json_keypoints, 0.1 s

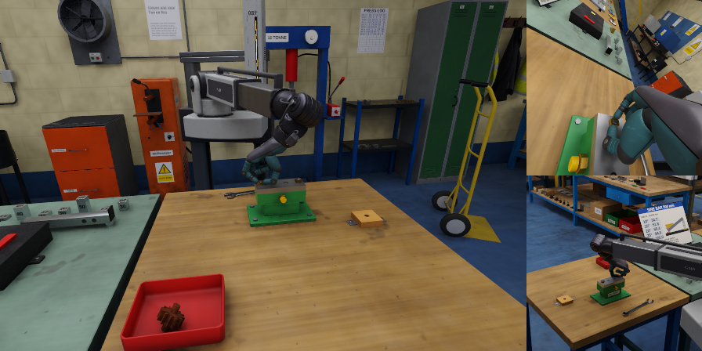R 591 294 94, 1 0 -100, -13 -99 0, 0, tips 18 34 104, 19 61 104, 7 32 71, -8 28 65, -17 31 56. Base. Camera 1295 414 394, -92 -15 -36, -15 99 -2
{"arm": {"points": [590.1, 294.7, 214.1, 592.3, 304.0, 94.1, 589.6, 284.2, 94.2], "thumb": [17.8, 33.5, 104.1], "index": [18.8, 61.1, 104.4], "middle": [7.2, 31.6, 70.7], "ring": [-7.9, 28.1, 65.2], "little": [-16.7, 30.6, 56.5]}, "base": [0.0, 0.0, 0.000]}

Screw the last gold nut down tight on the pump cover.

{"arm": {"points": [591.3, 293.4, 216.0, 592.5, 302.2, 95.9, 589.9, 282.4, 96.1], "thumb": [17.9, 34.5, 103.1], "index": [18.8, 59.1, 103.4], "middle": [7.2, 32.6, 69.7], "ring": [-8.1, 28.3, 64.4], "little": [-16.3, 30.6, 57.0]}, "base": [0.0, -0.1, 0.000]}
